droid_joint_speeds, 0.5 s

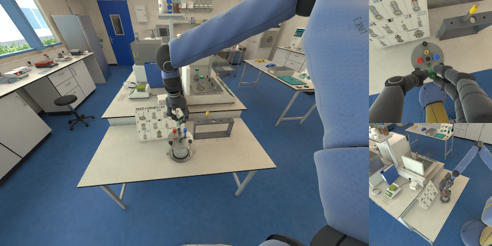R joints 124 19 -119 114 -68 11 -74, 716 -47 1186, 19 -10 -98, -27 -96 5, 7, tips 0 -14 176, 15 13 177, -15 17 178. Torso joints 815. Base. Camera 142 -14 1640, 76 -9 -65, -12 -99 0

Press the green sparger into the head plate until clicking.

[-0.03, 0.00, 0.00, -0.06, 0.00, 0.08, -0.06, 1.00, 0.000, 0.000, 0.000, 0.000, 0.000, 0.000, 0.000, 0.000, 0.000, 0.000, 0.000, 0.000, 0.000]
